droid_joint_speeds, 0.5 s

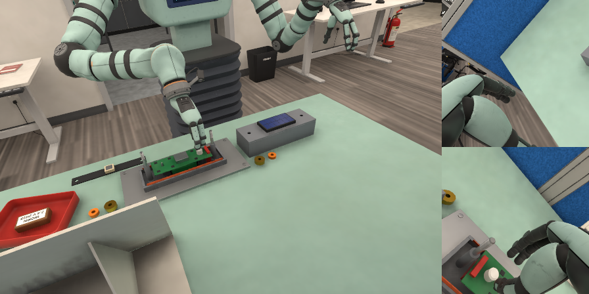R joints 38 43 -47 102 50 -85 82, 505 -180 935, 0 0 -100, 100 0 0, 30, tips 13 18 104, 18 60 105, 3 60 105. L joints 17 17 18 128 75 -140 54, 413 329 1054, 0 0 -100, -100 0 0, 81, tips 13 10 103, 18 -89 104, 3 -90 105. Torso joints 358. Base. Camera 1010 -301 1293, -75 27 -60, 40 91 -9

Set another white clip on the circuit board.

[0.12, 0.07, 0.04, -0.67, 0.10, 0.64, -0.66, 0.63, 0.000, 0.000, 0.000, 0.000, 0.000, 0.000, 0.000, 0.000, 0.000, 0.00, 0.00, 0.00, 0.00, 0.00, 0.00, 0.00, 0.00, 0.000, 0.000, 0.000, 0.000, 0.000, 0.000, 0.000, 0.000, 0.000, 0.000, 0.000, 0.000, 0.000]
